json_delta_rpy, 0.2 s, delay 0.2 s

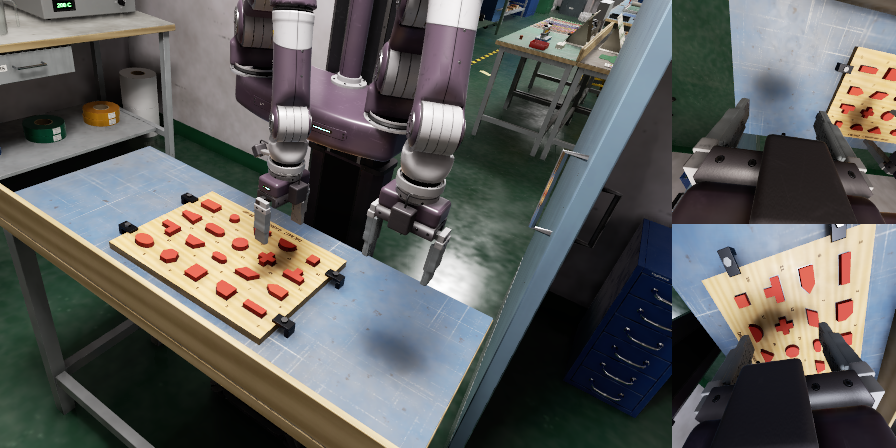R 309 103 131, 0 0 -100, 100 -8 0, 94. L 372 381 235, 1 0 -100, 0 -100 0, 94. Base. Camera 953 564 682, -74 -38 -55, -54 83 15

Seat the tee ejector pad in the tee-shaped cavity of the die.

{}
